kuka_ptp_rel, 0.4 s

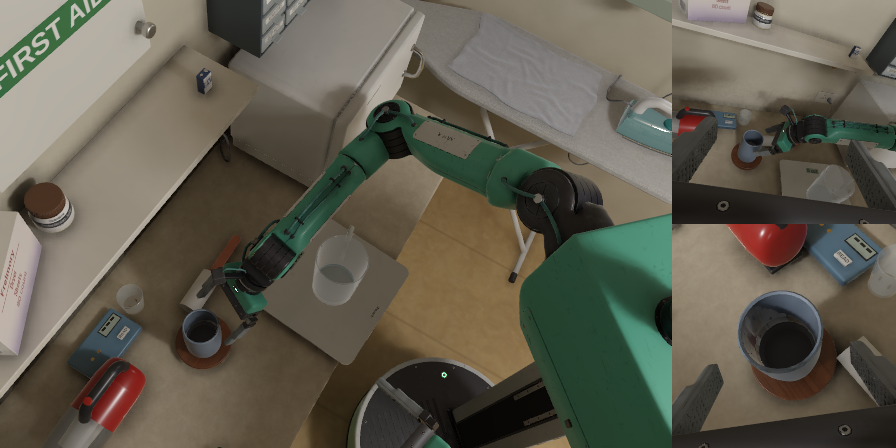R joints 33 55 -55 98 43 -44 -154, 643 -333 144, 59 19 -78, 31 -95 0, 110. L joints 84 46 -69 130 66 -42 -136, 507 -3 585, 43 -83 -35, -84 -51 18, 110. Torso joints 921. Camera 672 87 1399, -24 -41 -88, -95 27 13

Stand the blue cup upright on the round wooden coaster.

R: PTP_REL {A1 0.02, A2 6.16, A3 1.43, A4 8.39, A5 1.94, A6 -2.85, A7 2.81}
L: PTP_REL {A1 0.00, A2 -0.06, A3 -0.05, A4 -0.17, A5 0.10, A6 0.06, A7 -0.15}
